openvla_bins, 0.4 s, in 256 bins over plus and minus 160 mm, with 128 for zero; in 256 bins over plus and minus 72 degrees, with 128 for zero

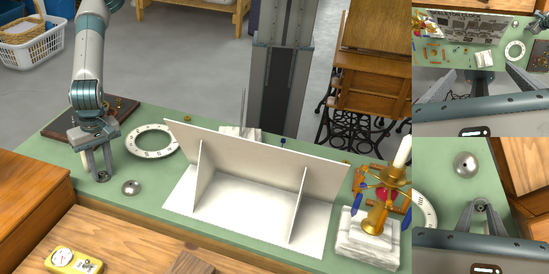R -296 102 1121, -1 79 61, -82 35 -46, 32. L 112 -323 838, -1 79 61, -99 -11 12, 128. Base. Camera 788, 1 -79 -61

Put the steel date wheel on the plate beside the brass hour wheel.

128 128 128 128 128 128 0 128 128 128 128 128 128 255 128 128 128
